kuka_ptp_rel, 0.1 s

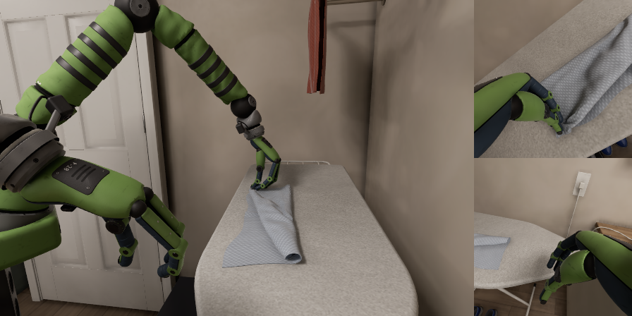R joints -27 60 26 78 -48 23 43, 569 339 998, -20 31 -93, 79 61 3, 45, tips 14 11 146, 23 71 144, 6 71 144. L joints 60 19 -24 99 35 30 -65, 204 802 896, -20 -19 -96, -71 -65 28, 0, tips 15 -29 147, 23 -43 144, 6 -43 143. Torso joints 466. Camera 907 253 1195, -81 54 -23, 57 82 -4

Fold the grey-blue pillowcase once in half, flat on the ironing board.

R: GRIP(44.3)
L: PTP_REL {A1 0.20, A2 -0.65, A3 0.27, A4 -0.51, A5 0.41, A6 0.66, A7 -0.14}
